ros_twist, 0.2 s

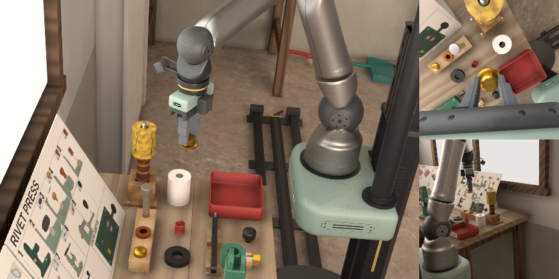R 427 262 225, 0 0 -100, -51 -86 0, 29. Camera 417 1569 1064, -2 -84 -54, -100 -2 8

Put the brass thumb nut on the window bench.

twist: {linear: {x: -0.026, y: 0.014, z: -0.185}, angular: {x: 0.00, y: 0.04, z: -0.65}}
gripper: {position: 0.000}
